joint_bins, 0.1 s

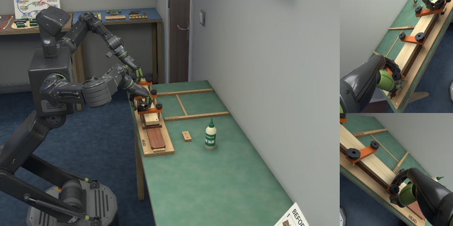R joints 120 55 -112 135 68 -69 77, 405 -163 101, 0 0 -100, 99 15 0, 37, tips 15 20 124, 24 73 125, 6 72 125, -10 40 66, -21 39 60. L joints 128 57 -122 132 77 -51 49, 405 156 100, 0 2 -100, -86 51 1, 22, tips 18 -28 124, 24 -64 125, 6 -67 125, -10 -40 58, -21 -40 52. Torso joints 339. Base. Camera 235 -1685 916, 17 86 -48, 98 -20 0

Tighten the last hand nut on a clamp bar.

128 128 128 128 128 128 128 99 128 128 128 128 128 128 128 128 128 128 128 128 128 128 128 119 131 136 119 155 131 77 18 127 128 128 128 128 128 128 128 128 128 127 127 128 127 127 128 128 128 128
